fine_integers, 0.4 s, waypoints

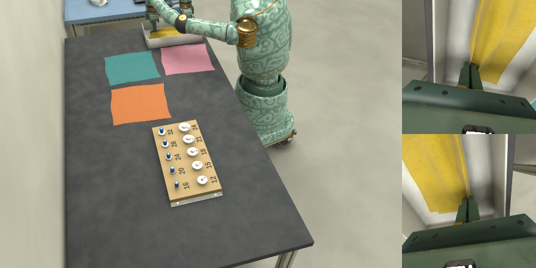R 473 -109 27, 0 0 -100, 34 -94 0, 2. L 646 -49 29, 0 0 -100, -33 94 0, 3. Base. Camera 251 1758 1078, 5 -69 -72, -100 -7 0
47287,-10912,2676,-30948,-5384,-80,239,64621,-4868,2913,5299,-30924,21,261,0,0,0

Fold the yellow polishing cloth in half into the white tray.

47409,-10981,2630,-30967,-5356,-73,2439,64712,-4879,2811,5305,-30937,26,2461,3,0,1
